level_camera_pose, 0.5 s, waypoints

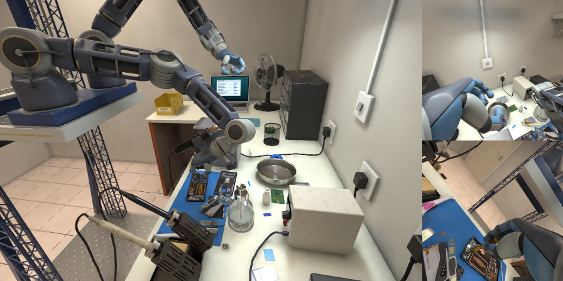R -61 417 547, -13 99 4, -98 -13 17, 0, tips 15 36 103, 20 46 105, 3 48 105, -9 32 49. L 71 127 786, -14 71 -69, -98 0 20, 14, tips 14 -21 91, 14 -58 92, 5 -36 62, -9 -34 55. Camera 516, -3 45 89, 100 6 0
R485604387487599504402487517000t500500500i500500500m500500500r500500500 L518532447486571431402500520014t500500500i500500500m500500500r500500500

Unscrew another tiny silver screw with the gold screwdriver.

R485605387487599497406487468000t498512495i498493497m501490495 L518532447486571431402501520014i501500500r500500499
